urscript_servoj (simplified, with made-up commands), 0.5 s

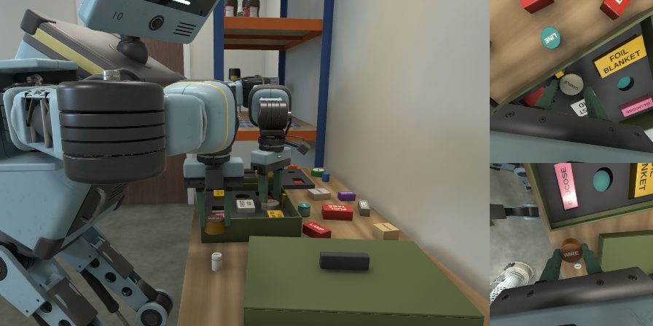R joints 124 47 -93 136 90 -87 -13, 357 -165 73, 1 1 -100, 98 22 1, 38. L joints 126 24 -99 107 92 -82 50, 457 61 52, 0 0 -100, -54 -84 0, 50. Torso joints 350. Base. Camera 491 -792 341, -11 97 -23, 99 12 1
right: servoj([2.1680, 0.8119, -1.6298, 2.3782, 1.5778, -1.5242, -0.2291])
right: rq_move(167)
left: servoj([2.2007, 0.4162, -1.7333, 1.8736, 1.6065, -1.4259, 0.8745])
left: rq_move(139)
set_torso([0.350])
set_base([0.000, 0.000, 0.0000])

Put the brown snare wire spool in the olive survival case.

right: servoj([2.2003, 0.5216, -1.5900, 2.2364, 1.6419, -1.5389, -0.0806])
right: rq_move(173)
left: servoj([2.2603, 0.4709, -1.6615, 1.7092, 1.6955, -1.5292, 0.6481])
set_torso([0.351])
